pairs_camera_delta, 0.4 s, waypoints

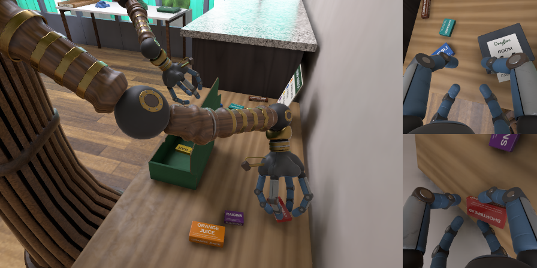R 247 229 707, 7 100 1, 60 -5 80, 57, tips 0 -37 176, 39 -4 177, -4 39 177, -33 0 175. L -41 -193 1135, 61 58 55, 46 31 -83, 69, tips 0 44 179, 44 0 179, 0 -45 179, -45 0 179. Base. Camera 1465, 3 -80 -60

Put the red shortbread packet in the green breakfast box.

R: position x=+0 y=-13 z=-9 rotation rx=-0.1 ry=+0.0 rz=+0.2 grip=-15 thumb thumb_x=+0 thumb_y=+0 thumb_z=+1 index index_x=-7 index_y=+4 index_z=-2 middle middle_x=+4 middle_y=-6 middle_z=-2 ring ring_x=+0 ring_y=+0 ring_z=+1 | L: position x=+0 y=+0 z=+0 rotation rx=+0.1 ry=-0.1 rz=+0.0 thumb thumb_x=+0 thumb_y=+0 thumb_z=-1 index index_x=+0 index_y=+0 index_z=+0 middle middle_x=+0 middle_y=-1 middle_z=+0 ring ring_x=-1 ring_y=+0 ring_z=+0
